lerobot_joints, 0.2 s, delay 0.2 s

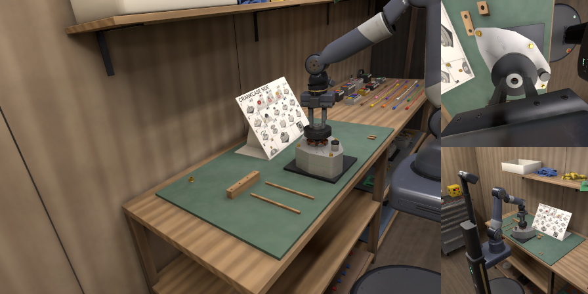R joints -8 21 97 0 62 88, 444 53 186, 0 0 -100, -98 -17 0, 33. Torso joints 529. Base. Camera -9 1007 581, 66 -64 -40, -73 -67 -13
{"j1.pos": -7.9, "j2.pos": 21.3, "j3.pos": 96.8, "j4.pos": -0.3, "j5.pos": 62.0, "j6.pos": 88.0, "grip.pos": 30, "t1.pos": 529.0, "forward.pos": 0.0, "left.pos": 0.0, "turn_left.pos": 0.0}

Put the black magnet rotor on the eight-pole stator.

{"j1.pos": -7.9, "j2.pos": 22.4, "j3.pos": 97.8, "j4.pos": -0.3, "j5.pos": 59.9, "j6.pos": 88.1, "grip.pos": 20, "t1.pos": 529.3, "forward.pos": 0.0, "left.pos": -0.1, "turn_left.pos": 0.0}
